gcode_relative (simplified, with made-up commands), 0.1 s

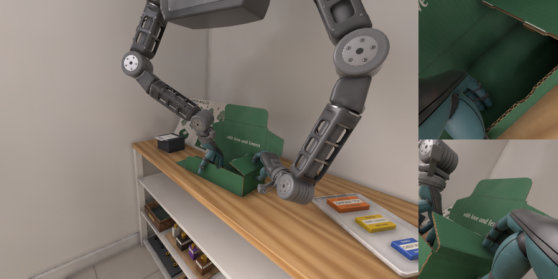R 65 -173 865, 51 61 -61, 50 37 78, 48, tips 16 10 125, 23 74 125, 6 73 125, -10 40 66. L 23 15 807, -33 9 -94, -90 28 35, 67, tips 15 3 124, 22 -78 124, 6 -81 124, -10 -41 65. Base. Camera -619 -440 1185, 78 56 -29, 59 -81 3

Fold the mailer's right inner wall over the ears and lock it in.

T1 G91 G1 X-0.5 Y1.3 Z0.4 A-1.8 B0.2 C3.7 S27.0
T1 M100 (thumb) -0.2 -3.4 -0.1
T1 M100 (index) 0.8 2.3 -0.2
T1 M100 (middle) 0.0 2.1 -0.5
T2 G91 G1 X0.0 Y0.0 Z0.0 A0.0 B0.0 C0.0 S73.4
